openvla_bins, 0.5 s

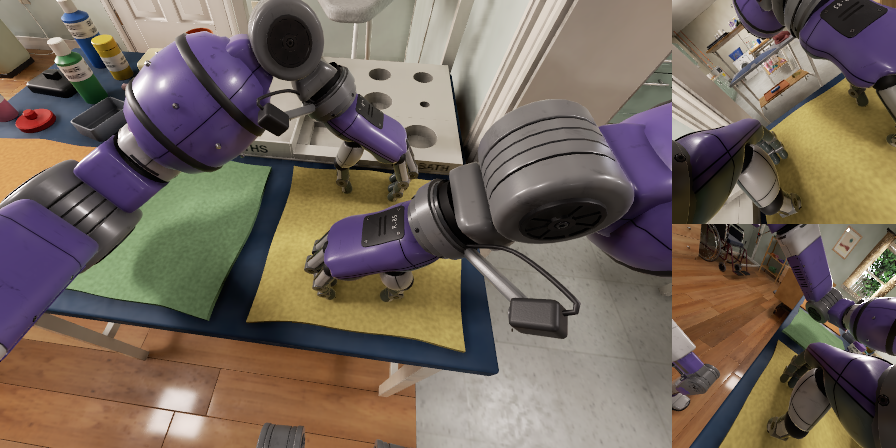R 26 79 348, 0 56 83, -99 -11 8, 52, tips 15 14 124, 21 80 126, 4 81 125, -12 81 122. L 51 -52 437, 0 56 83, -99 -11 7, 52, tips 15 -13 124, 21 -80 126, 4 -80 125, -12 -81 122. Base. Head 8 56. Camera 353, 0 -56 -83

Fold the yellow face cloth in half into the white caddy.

128 131 132 128 128 128 138 128 128 128 128 128 128 128 128 128 128 128 128 127 131 133 128 128 128 139 128 128 128 128 128 128 128 128 128 128 128 128 128 128 128 128 128
